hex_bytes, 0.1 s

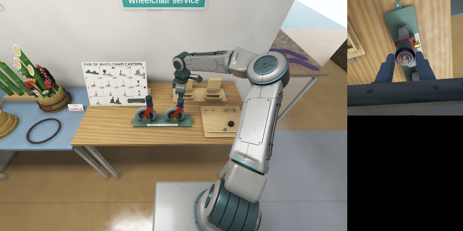R 41 592 605, 0 100 -1, -17 -1 -99, 36. Base. Head 0 51. Camera 799, 0 78 63, 100 0 0

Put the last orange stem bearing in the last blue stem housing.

7FE7FF7DE800800800AB7800800800800800
